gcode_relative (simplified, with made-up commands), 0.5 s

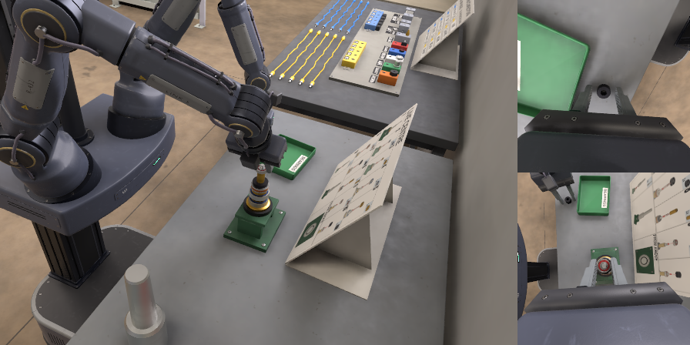R 497 3 195, 0 50 -87, 100 0 0, 25. L 359 295 15, 0 0 -100, -98 -18 0, 43. Base. Camera 715 -659 747, -25 73 -64, 92 38 8

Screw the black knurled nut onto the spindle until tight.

T1 G91 G1 X0.1 Y-0.3 Z-0.9 A0.0 B0.0 C0.0 S43.7
T2 G91 G1 X-0.1 Y0.1 Z-0.3 A0.0 B0.0 C0.0 S0.3
